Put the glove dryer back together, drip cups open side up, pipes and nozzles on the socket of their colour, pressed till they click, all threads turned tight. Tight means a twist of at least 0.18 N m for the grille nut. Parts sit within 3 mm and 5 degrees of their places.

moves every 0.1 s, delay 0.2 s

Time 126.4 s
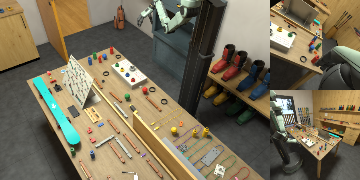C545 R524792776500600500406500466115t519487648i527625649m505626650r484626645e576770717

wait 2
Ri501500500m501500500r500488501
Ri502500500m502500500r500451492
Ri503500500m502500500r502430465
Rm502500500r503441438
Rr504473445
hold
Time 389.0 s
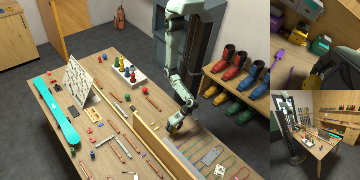C545 R570858497500600500406500466039t520526648i530584650m508584650r487549577e568796592

R500498500r500500497
R500489500t500510498i499495499m500494498r500500497
R499477500t500508499i499496499m500495499r500501497
R494464503r500501497
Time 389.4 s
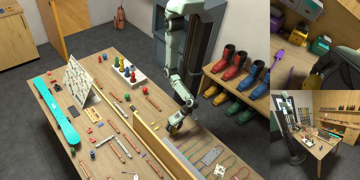C545 R570855496500600500406500466039t520525648i531584650m508584650r487549573e568796592

R488456506500501501500t500509499r500501497
R479457510500503501500r500501497
R469461515500504500500t500511498i500496499m500495498
R461470519501505500500t500512498i500495499m500494498r500501498
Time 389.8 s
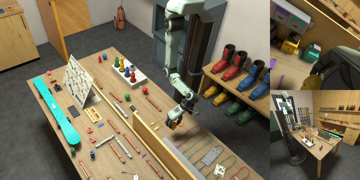C545 R565838499500600499405500468039t520525649i531584650m508584650r487550569e567796594

R457478521501505500500t500513498r500501499
R454482522500505501500
R453484522500506501500i499495499
R453485522501506501500
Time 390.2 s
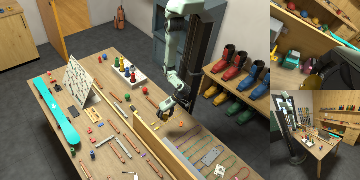C545 R546827508501600500403500475039t519525649i531583650m508584650r487551568e564796601

R453485522501506501500
R453484522500506501500
R453484523500505501500
R454485524500505501500
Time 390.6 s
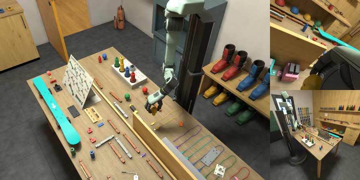C545 R526820518501600500401501483039t519525649i531583650m508584650r487551568e565796606

R454485525501506502500
R455485527501506502500
R456486529500506501500
R458486531500507501500
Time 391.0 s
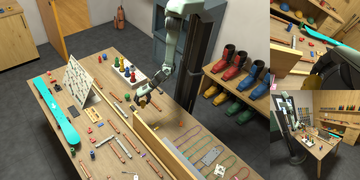C545 R505813529501600500400500491039t519525649i531583650m508584650r487551568e566796606

R460486534501507501500
R463487537501506501500
R465488540501506502500
R467488543501507502500
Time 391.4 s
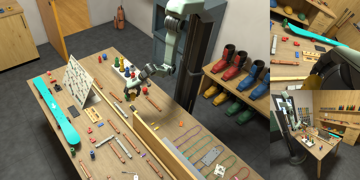C545 R488807544501600500400501501039t519525649i531583650m508584650r487551568e565796603

R471489544501507501500
R474490546501507501500
R477492549501507501500
R481492550500506500500
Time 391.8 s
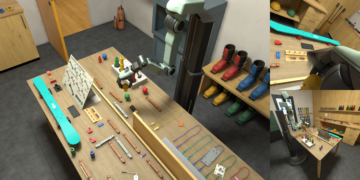C545 R475802564500600500401500511039t519525649i531583650m508584650r487551568e563796602

R484493552500506500500
R487494553501507501500
R490495553502507501500
R493496553501506501500
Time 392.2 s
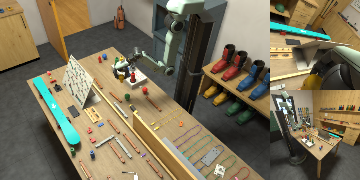C545 R468798587500600499402500520039t519525649i531583650m508584650r487551568e563796602

R495497554501506500500
R497498554501506500500
R498498554501506500500
R499498554501506500500
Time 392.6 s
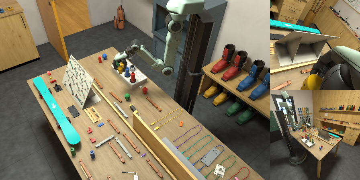C545 R466797611500600499404500529039t519525649i531583650m508584650r487551568e561796603

R499498554501505500500
R499498555501505500500
R499498554501506500500
R498497554501506500500
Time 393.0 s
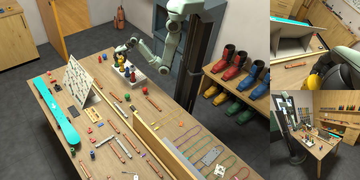C545 R466796635500600499407500536039t519525649i531583650m508584650r487551568e556796606

R498497554501506500500
R499498552501506500500
R499500548501505500500
R500509531501503500500
